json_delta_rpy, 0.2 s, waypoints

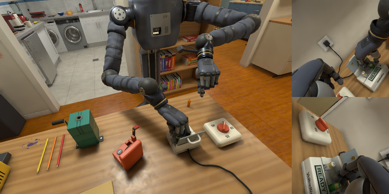R 658 -147 59, 34 -7 -94, 70 68 20, 16, tips 15 32 125, 24 63 126, 7 62 126, -10 41 62, -22 40 56. L 566 -4 167, 31 -14 -94, -85 39 -34, 14, tips 15 -26 125, 15 -67 126, 7 -43 74, -10 -40 66, -21 -39 59. Camera 922 -329 513, -75 19 -63, 30 95 -7

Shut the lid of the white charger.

{"right": {"position": {"x": -0.4, "y": -0.5, "z": 3.0}, "thumb": {"thumb_x": 0.0, "thumb_y": 0.1, "thumb_z": 0.0}, "index": {"index_x": -0.4, "index_y": -0.3, "index_z": 0.0}, "middle": {"middle_x": 0.0, "middle_y": -0.6, "middle_z": 0.0}, "ring": {"ring_x": -0.1, "ring_y": -0.4, "ring_z": 2.8}, "little": {"little_x": 0.5, "little_y": 0.1, "little_z": 1.8}}, "left": {"position": {"x": 0.0, "y": 0.1, "z": 0.0}, "thumb": {"thumb_x": -0.1, "thumb_y": -0.1, "thumb_z": 0.0}, "index": {"index_x": 0.1, "index_y": -0.3, "index_z": -0.1}, "middle": {"middle_x": -0.1, "middle_y": 0.4, "middle_z": -0.4}, "ring": {"ring_x": 0.0, "ring_y": -0.1, "ring_z": -0.3}, "little": {"little_x": -0.2, "little_y": -0.4, "little_z": -0.4}}}
